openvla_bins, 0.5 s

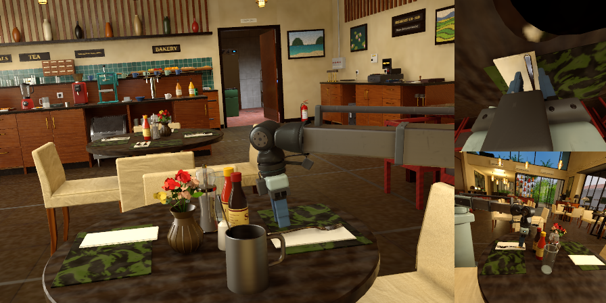R 139 171 1055, 20 96 19, -11 -17 98, 34. Camera 415, -7 -98 -18

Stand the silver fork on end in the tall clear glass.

130 145 130 128 129 127 0
